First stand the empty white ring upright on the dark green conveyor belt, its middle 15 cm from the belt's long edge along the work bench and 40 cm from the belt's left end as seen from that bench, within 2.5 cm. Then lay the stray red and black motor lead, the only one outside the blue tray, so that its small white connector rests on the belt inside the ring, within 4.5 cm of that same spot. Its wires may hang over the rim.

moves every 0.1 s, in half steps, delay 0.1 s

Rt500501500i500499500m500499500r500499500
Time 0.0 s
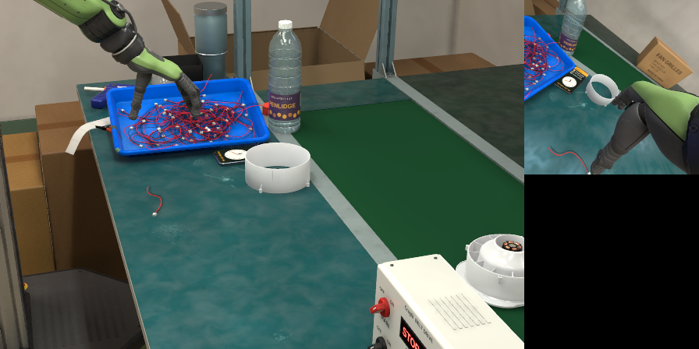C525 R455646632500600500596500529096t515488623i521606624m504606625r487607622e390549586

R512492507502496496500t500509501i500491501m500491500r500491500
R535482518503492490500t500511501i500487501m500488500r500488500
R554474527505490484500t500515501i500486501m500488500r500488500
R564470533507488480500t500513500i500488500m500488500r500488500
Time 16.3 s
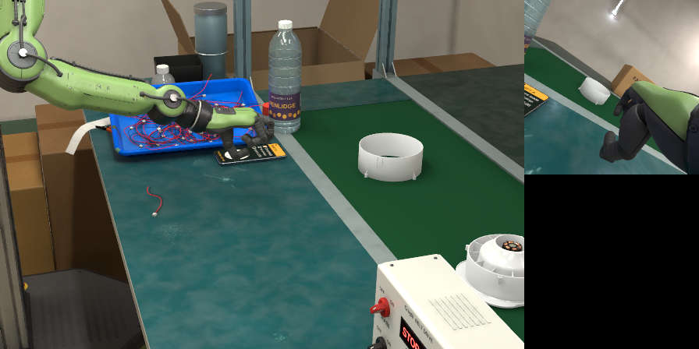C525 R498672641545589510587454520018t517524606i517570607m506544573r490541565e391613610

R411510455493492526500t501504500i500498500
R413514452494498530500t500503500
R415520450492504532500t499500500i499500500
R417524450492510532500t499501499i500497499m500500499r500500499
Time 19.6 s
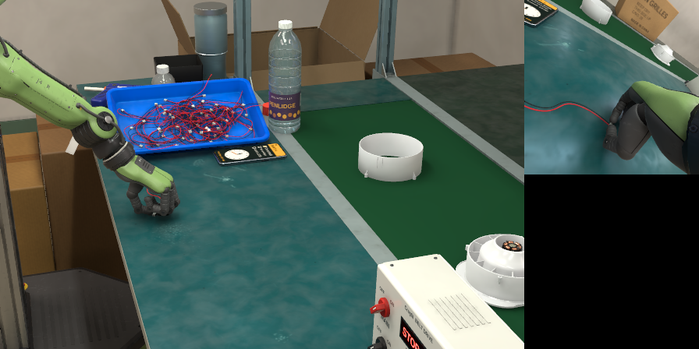C525 R450695614498600501600502492000t517536607i519554608m506543574r490540566e376595597

Rt500499499i500499499
Rt501502498i501497498m500500499r500500498
Rt501503497i501496497m500500497r500500497
Rt501504498
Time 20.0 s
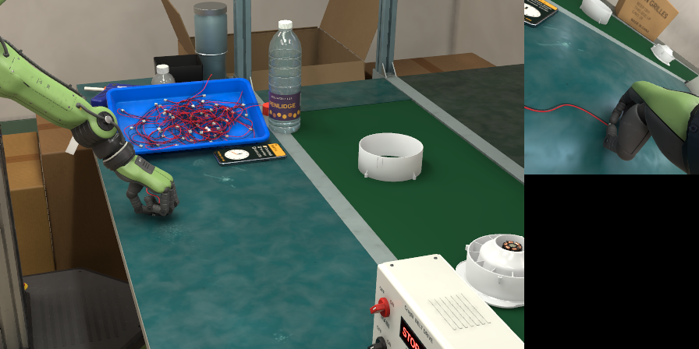C525 R450695614498600501600502492000t518536606i519553608m506543574r490540566e376595597

Rm500500497r500500497
Rm500500497r500500497
Rm500500497
Rm500500497r500500497
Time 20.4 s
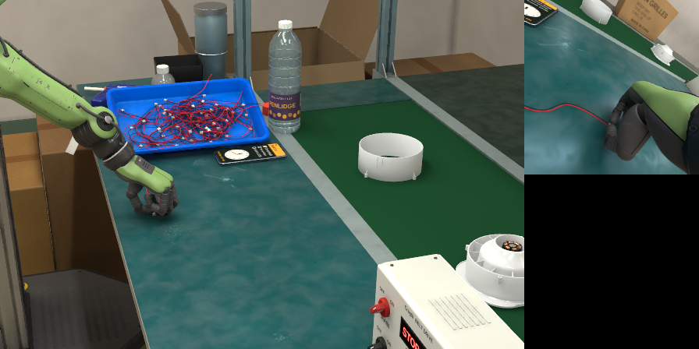C525 R450695614498600501600502492000t518536606i519553608m506543570r490540562e376595597

R500496502
R502486502m500500497r500501497
R504478502500500502500
R506470502500498502500
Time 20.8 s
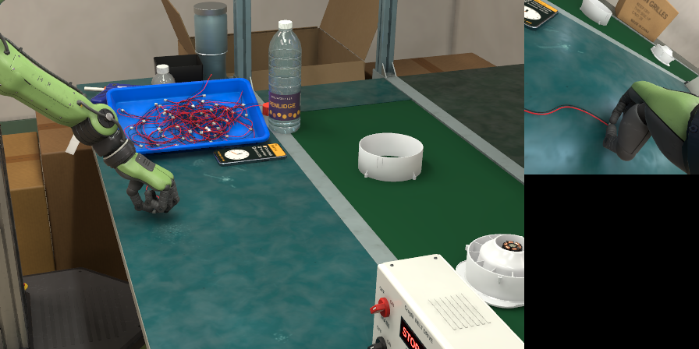C525 R451693614498600502600502492000t518536606i519552608m506544567r490541559e377594596

R506466504500498502500m500501498r500501499
R506464504500496504500
R506470504500494504500
R502484502
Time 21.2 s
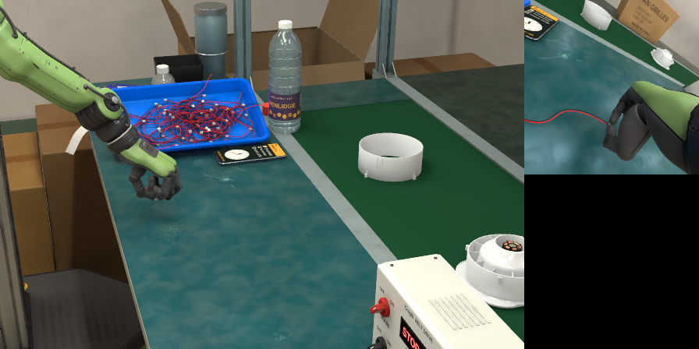C525 R452686614496600501600504495000t518536606i519552608m506544564r490542557e382586591

hold
hold
hold
R519484511498496498500
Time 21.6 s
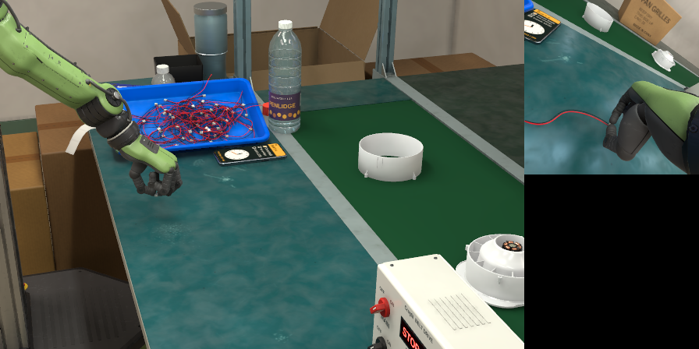C525 R452685615495600502600505496000t518536606i519552608m506545564r490542557e384583589

R539466520494492494500
R556452531491490490500
R564444539493488488500
R570438542495490486500
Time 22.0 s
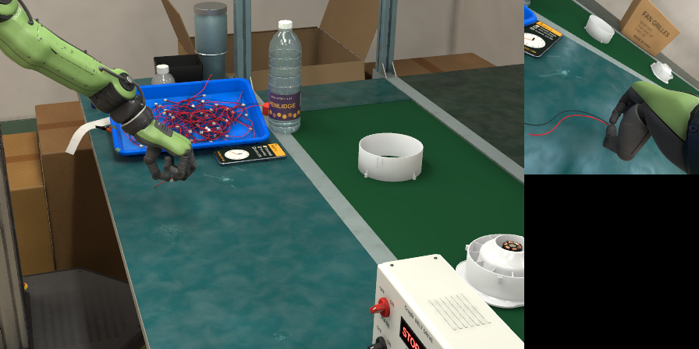C525 R461677619500600497600500502000t518536606i519552608m506545564r490542557e389582588

R570438544497492484500
R570438544497494482500
R570438542497496480500
R570438540499498478500
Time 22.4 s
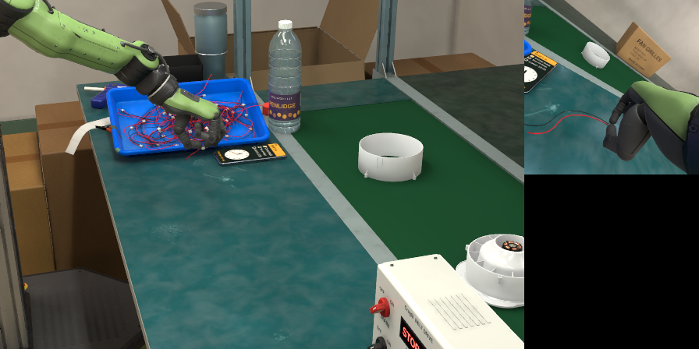C525 R477663628513599495599488508000t518536606i519552607m506545564r490542557e396581588

R570438538501500478500
R574440536503504478500
R578444534505506476500
R584452534505508476500
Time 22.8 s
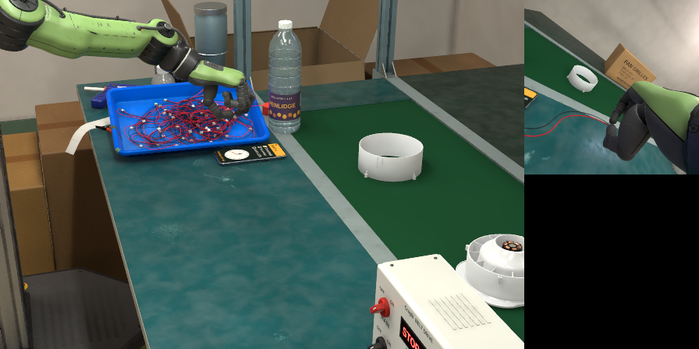C525 R493650636529596495596472506000t518536606i519552607m506545564r490542557e399588591

R590460531505512480500
R596468533507514484500
R600476533509514487500
R602484533510514491500
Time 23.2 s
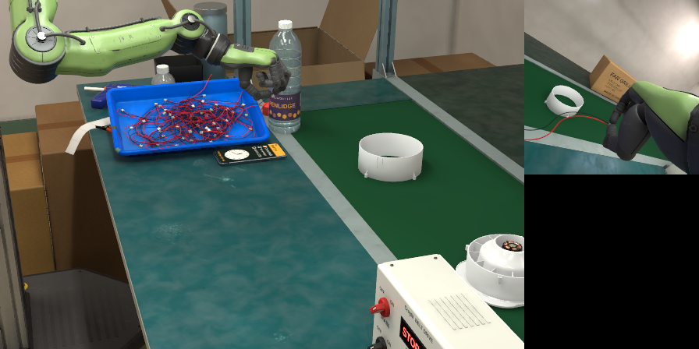C525 R513642643542591496591458496000t518536606i519552607m506545564r490542557e404607606

R602486533510512495500
R602488531508510500500
R600488531508510502500
R600490533510508503500
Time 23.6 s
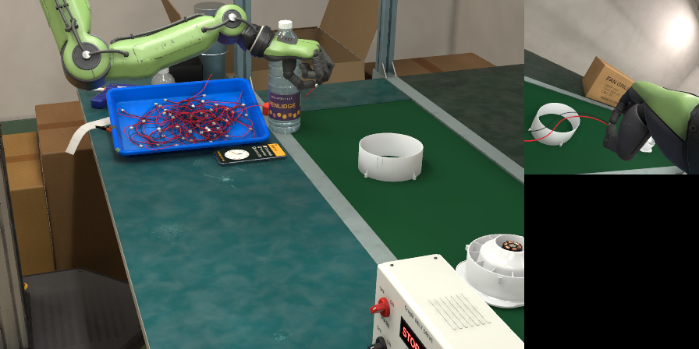C525 R535640651543590499589457485000t518536606i519552607m506545564r490542557e421619628

R598492535510508505500
R596492535511506509500
R594492535511506511500
R588492535511506513500
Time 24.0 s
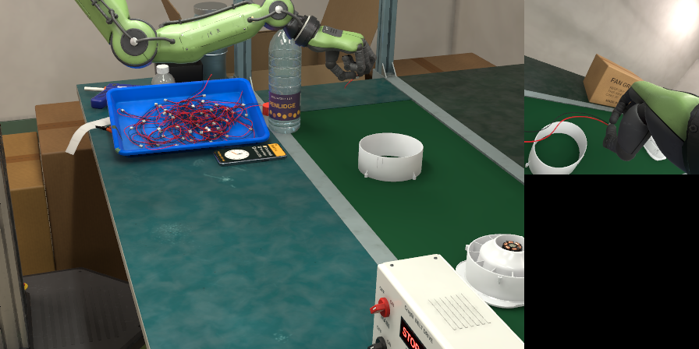C525 R556638660538593504591464478000t518536606i519552607m506545564r490542557e441616646

R578490534511504513500
R564488531511502511500
R552488527509502512500
R539488524509502510500t499505498i500497499
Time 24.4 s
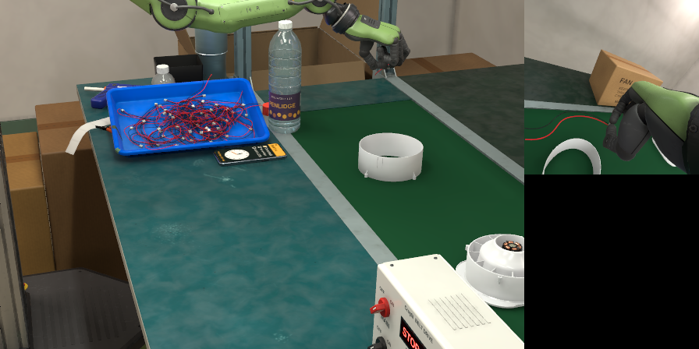C525 R572636668528595511593475473000t518536606i519552607m506545564r490542557e460601660

R529488519506502508500
R519492515504500506500
R513492511502500504500
R504496506502500502500
